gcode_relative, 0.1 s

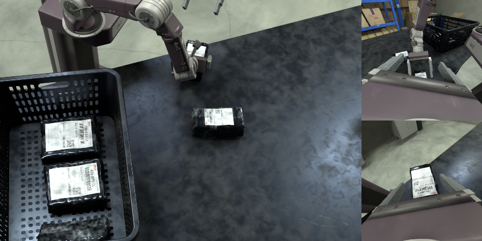R 407 -10 83, -17 76 -63, 98 22 0, 110. L 391 54 269, 10 -92 -38, -97 -1 -24, 110. Camera 840 -1253 1711, -18 50 -85, 91 42 5

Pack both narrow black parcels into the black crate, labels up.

T1 G91 G1 X-1.2 Y5.2 Z-10.0
